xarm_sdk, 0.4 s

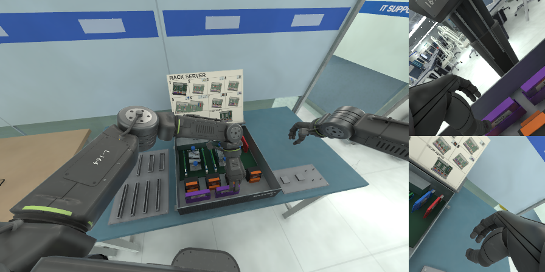R 543 -334 216, 0 0 -100, 100 0 0, 18, tips 13 24 104, 20 54 106, 5 55 105, -8 34 55, -18 33 50. L 385 -76 120, -2 -3 -100, 97 26 -3, 43, tips 13 -12 104, 20 -67 105, 6 -67 105, -8 -33 56, -18 -33 50. Base. Camera 135 4 634, 69 6 -72, 8 -100 0
right.set_servo_cartesian([542.9, -334.5, 215.7, -179.8, 0.0, 90.0])
right.set_gripper_position(189)
right.move_thumb(12.7, 24.2, 104.2)
right.move_index(19.7, 54.3, 105.5)
right.move_middle(5.2, 55.1, 105.4)
right.move_ring(-8.0, 33.9, 55.3)
right.move_little(-17.6, 32.9, 50.2)
left.set_servo_cartesian([385.3, -76.0, 120.0, -178.4, 1.2, 104.9])
left.set_gripper_position(454)
left.move_thumb(12.6, -11.6, 104.2)
left.move_index(19.5, -67.2, 105.0)
left.move_middle(5.7, -67.3, 104.9)
left.move_ring(-7.9, -33.0, 55.7)
left.move_little(-18.2, -32.7, 49.8)
base.move(0.0, 0.0, 0.0)

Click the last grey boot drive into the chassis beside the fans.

right.set_servo_cartesian([542.9, -334.5, 215.5, -179.8, 0.0, 90.2])
right.set_gripper_position(187)
right.move_thumb(12.8, 23.5, 104.3)
right.move_middle(5.2, 55.4, 106.2)
right.move_ring(-8.5, 34.0, 55.4)
right.move_little(-18.0, 32.9, 50.3)
left.set_servo_cartesian([385.9, -75.7, 179.2, -178.2, 1.1, 104.9])
left.set_gripper_position(458)
left.move_thumb(12.2, -10.9, 104.1)
left.move_index(19.5, -67.3, 105.0)
left.move_ring(-7.9, -32.9, 55.1)
left.move_little(-18.1, -32.7, 49.9)
base.move(0.0, 0.1, 0.0)
